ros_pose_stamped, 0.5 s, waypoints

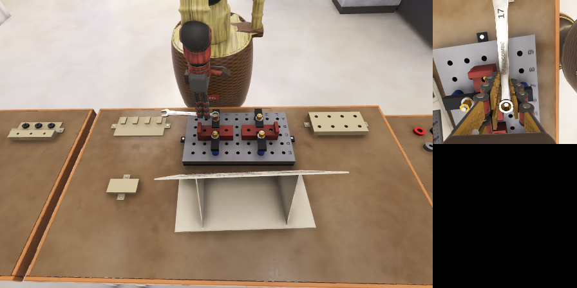R 382 -18 114, 2 0 -100, -100 10 -2, 15. Base. Camera 958 61 709, -59 -4 -81, -2 100 -4
pose: {position: {x: 0.3816, y: -0.0177, z: 0.1144}, orientation: {x: -0.672, y: 0.740, z: -0.009, w: 0.009}}
gripper: {position: 0.0154}
base: {forward: 0.0000, left: 0.0000, turn_left: 0.000}

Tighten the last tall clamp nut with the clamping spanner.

pose: {position: {x: 0.4166, y: -0.0170, z: 0.1394}, orientation: {x: -0.712, y: 0.702, z: -0.031, w: -0.007}}
gripper: {position: 0.0003}
base: {forward: 0.0000, left: -0.0002, turn_left: 0.000}
